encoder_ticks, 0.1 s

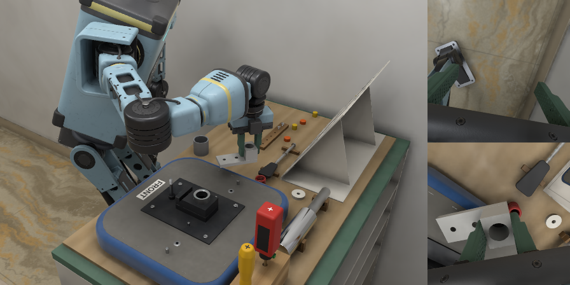R joints 104 68 -82 118 -92 92 -60, 422 -334 974, 1 1 -100, 94 34 1, 33. L joints 21 10 -118 21 -4 -17 92, -24 279 340, -4 9 -100, 50 87 6, 110. Torso joints 448. Base. Camera 399 -1354 1648, -6 84 -54, 100 7 0
3236,2826,1116,3396,1004,3095,1367,33,2283,2160,705,2292,2007,1859,3090,110,448,0,0,2048

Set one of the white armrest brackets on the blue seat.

3237,2834,1124,3384,1009,3101,1245,24,2282,2160,705,2291,2007,1859,3090,110,448,0,0,2048
